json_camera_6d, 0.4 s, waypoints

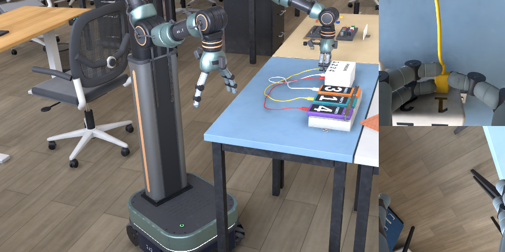R 77 -93 1524, 7 89 45, 76 -34 55, 126, tips 0 -75 146, 12 74 147, -12 74 147. L 591 -243 2170, 5 90 44, 43 -42 80, 8, tips 0 15 130, 12 -8 130, -12 -13 131. Base. Camera 839, -7 -89 -45
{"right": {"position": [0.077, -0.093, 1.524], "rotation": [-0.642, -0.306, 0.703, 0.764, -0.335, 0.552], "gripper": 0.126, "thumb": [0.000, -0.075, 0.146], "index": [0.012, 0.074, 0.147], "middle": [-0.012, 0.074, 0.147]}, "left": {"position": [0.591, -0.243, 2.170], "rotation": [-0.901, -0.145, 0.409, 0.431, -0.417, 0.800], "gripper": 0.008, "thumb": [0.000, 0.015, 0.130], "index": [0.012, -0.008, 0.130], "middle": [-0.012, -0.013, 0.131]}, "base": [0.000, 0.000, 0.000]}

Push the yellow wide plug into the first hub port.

{"right": {"position": [0.077, -0.093, 1.524], "rotation": [-0.642, -0.305, 0.704, 0.764, -0.337, 0.551], "gripper": 0.126, "thumb": [0.000, -0.075, 0.146], "index": [0.012, 0.074, 0.147], "middle": [-0.012, 0.074, 0.147]}, "left": {"position": [0.589, -0.244, 2.170], "rotation": [-0.901, -0.146, 0.408, 0.430, -0.417, 0.800], "gripper": 0.033, "thumb": [0.000, 0.028, 0.130], "index": [0.012, -0.025, 0.131], "middle": [-0.012, -0.027, 0.131]}, "base": [0.000, 0.000, 0.000]}
